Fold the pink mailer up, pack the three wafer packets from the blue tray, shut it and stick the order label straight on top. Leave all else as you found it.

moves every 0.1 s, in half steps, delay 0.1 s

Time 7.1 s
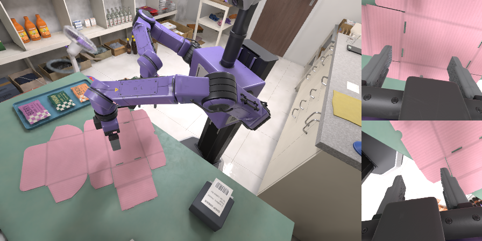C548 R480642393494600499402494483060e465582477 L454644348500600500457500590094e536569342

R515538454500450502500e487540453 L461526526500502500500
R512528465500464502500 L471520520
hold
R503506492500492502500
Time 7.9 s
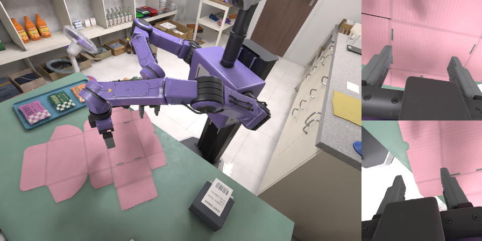C548 R483647386493600497409493458060e463588468 L448648352500600500458500591094e529576346

R503546496500502500500 L502578498
R507568497 L504612499500504500500
R505576495e490540488 L504622499e482544487
R507578495500502500500e490542486 L504612499500504500500
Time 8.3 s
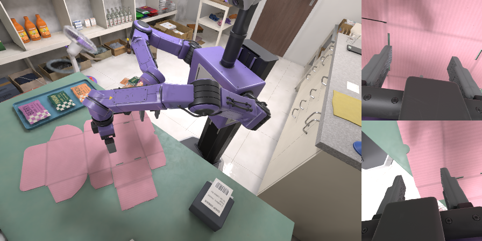C548 R483655385493600497409493459060e462592467 L448661351501600500459500591094e527580346

R507578497e490546488 L504594499
R507578497500504500500e492544487 L502574498500502502500
R507574497 L500556500
R507556497 L500536500
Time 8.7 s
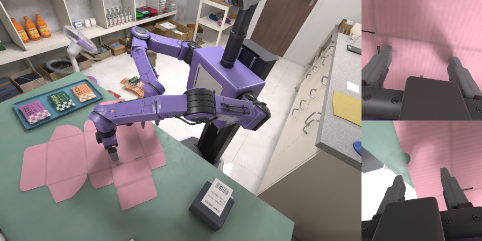C548 R484666385493600498409493460060e461597465 L448673351500600500460500592094e525585344

hold
R500514498
hold
hold
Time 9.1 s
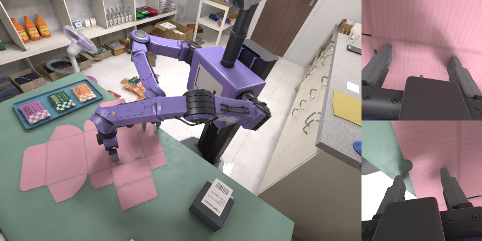C548 R485671385493600498408493461060e461601463 L448674351499600500461500592094e525587344

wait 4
R496502497
hold
hold
R496500499
R496500499
hold
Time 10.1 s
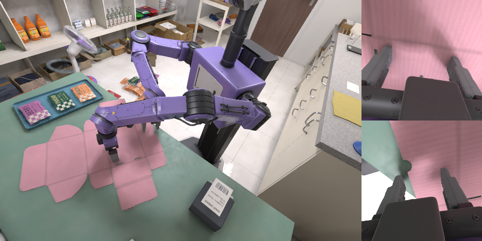C548 R485671385493600498408493461060e461601463 L448674351499600500461500592094e525587344

hold
R498508498
R496516497
R496524497
R496524497
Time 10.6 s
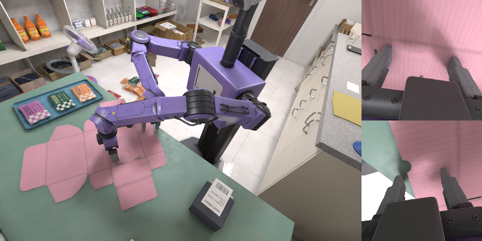C548 R484672384493600498408493461060e461601463 L448674351499600500461500592094e525587344

R490518496
R485510494
R479506493
R475504490e498512502
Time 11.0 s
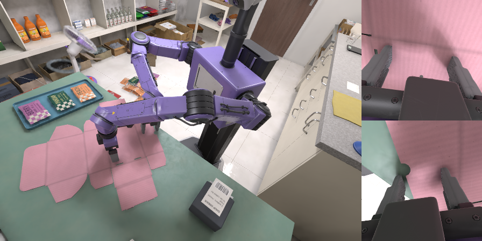C548 R484674384494600498408493461060e461602463 L448674351499600500461500592094e525587344

R479502491e497510504
R483498493
R485492494497502504500
R487482494497502506500
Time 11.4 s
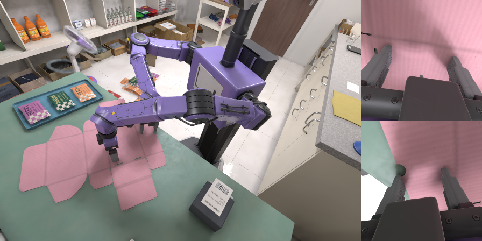C548 R482675384495600498408494460061e460604463 L448674351499600500461500592094e525587344

R487470494497502508500
R485460494496502510500 L502516500
R479452491494500511500
R474446488494500511500
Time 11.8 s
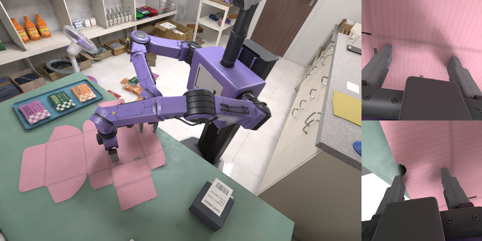C548 R481670383492600497409491460061e461601463 L448674351499600500460500592094e525587344

R470444487494500511500e505472505
R468444485496500512500e506474503
R474458488
R481476491
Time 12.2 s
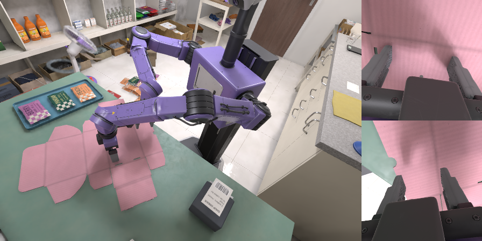C548 R476661381485599494409484461060e462596464 L448674351499600500460500592094e525587344

R490490496500500502500
R496498497
hold
hold
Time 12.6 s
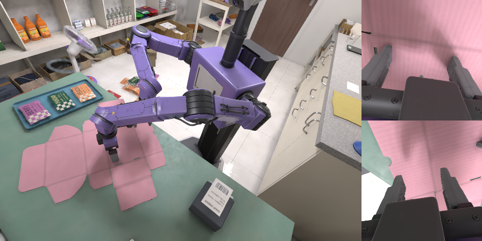C548 R476659381484598493410483461060e462595464 L448674351499600500460500592094e525587344

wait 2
R523522510501500494500
R546546519504500490500
R551572522506500485500e492536499
R538584518507500483500e490550496
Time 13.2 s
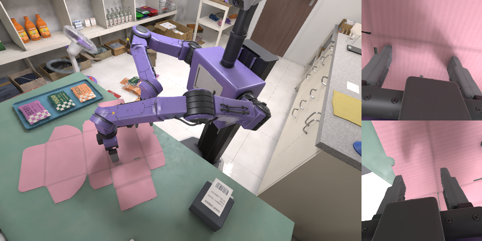C548 R479663382486599494409485461060e461597464 L448674351499600500460500592094e525587344

R519576509506500487500
R506558503
R494536497
R487518494500500498500
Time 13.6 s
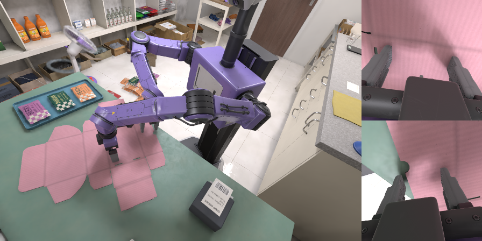C548 R483673384493600497408492461060e460602464 L448674351499600500460500592094e525587344

R481508491
R475506490
R477504490
R483498491
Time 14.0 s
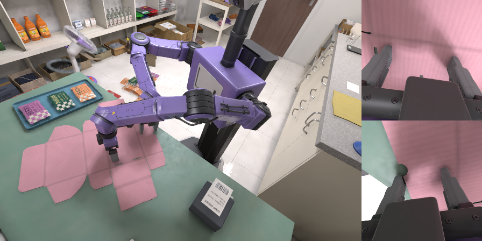C548 R482675383495600498408494460060e460603463 L448674351499600500460500592094e525587344

R483492493
R485484494497502508500
R483470493496502510500e501484504
R483460491494502511500
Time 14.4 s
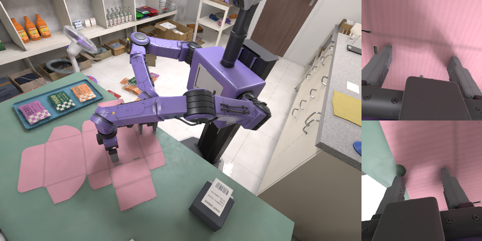C548 R481674383495600498409494460061e460603463 L448674351499600500460500592094e525587344

R477450490494502511500
R472444487494502511500
R464442484494502513500
R466444484494500511500e506472503
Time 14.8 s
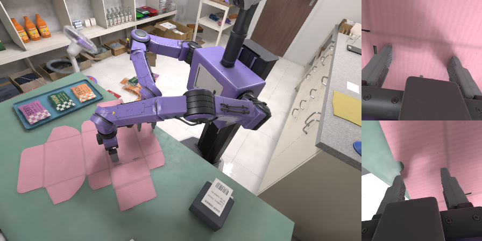C548 R478666382489599495409488461060e461598464 L448674351499600500461500592094e525587344

R474458488496500510500e504482503
hold
hold
hold
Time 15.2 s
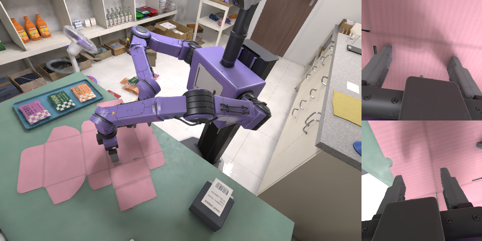C548 R475660380484599493410483461060e461596464 L448674351499600500461500592094e525587344

hold
hold
R523524510503500494500
R546546519504498490500
R551572522506498485500e492538499
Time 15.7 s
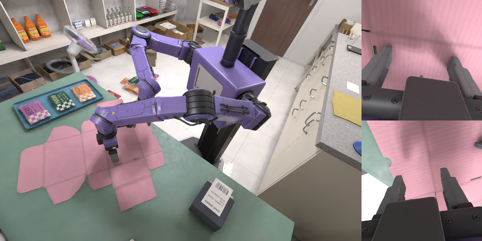C548 R476661381485599494409483461060e461596464 L448674351499600500461500592094e525587344

R540584516507498483500
R519576507
R506560501504500490500
R494536497
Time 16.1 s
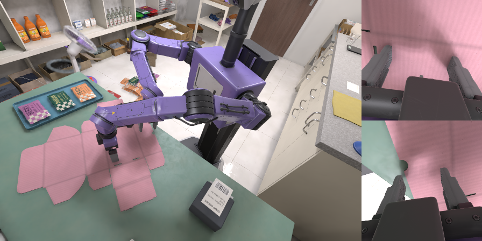C548 R481671383492600496409491460060e460601464 L448674351499600500461500592094e525587344

R486518496
R481508493
R475508490
R475504490
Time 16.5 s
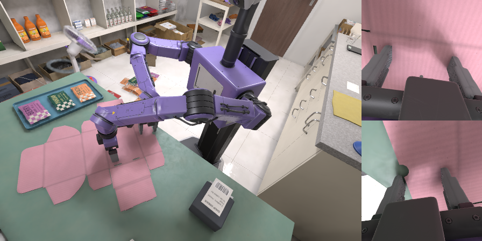C548 R481675383495600497409494460061e460603463 L448674351499600500461500592094e525587344

R479500493
R483494493497500506500
R483484493497502508500
R483472493496502510500e501486504
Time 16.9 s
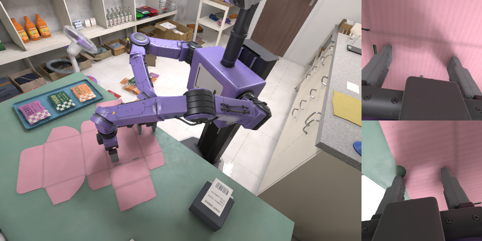C548 R480675383495600498409495459061e460604463 L448674351499600500461500592094e525587344

R483458491496502512500e504478503
R480450489494502511500e503476507
R472444487494502513500e505468505
R466442484494502513500e505468505
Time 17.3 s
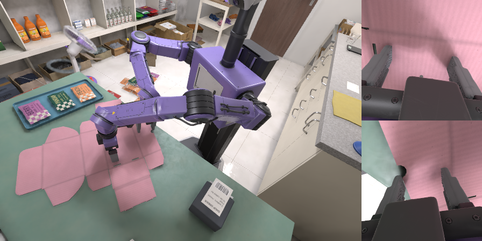C548 R478669382490599496409489460060e461600464 L448674351499600500461500592094e525587344

R468444485494500511500e506470503 L502516500500500498500
R474458488e504480503
R481476493497500506500e502490502
R490492496
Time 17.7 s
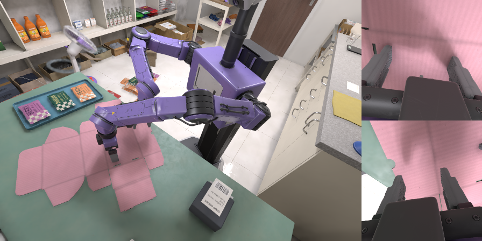C548 R474661380485599493410484460060e461596464 L448674351499600500461500592094e525587344

hold
hold
R525522510503498494500 L502518500
R546544519506496489500
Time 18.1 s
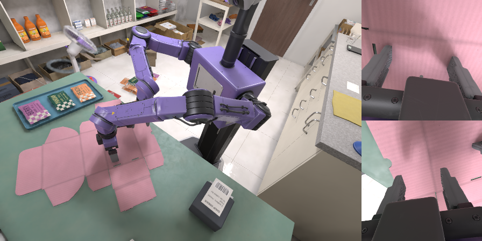C548 R473660380484598493410482460060e461596464 L448674351499600500461500592094e525587344

R551570522506496485500
R536582518507498483500e492546497
R517574509506500487500e492548497 L502520500
R506558503
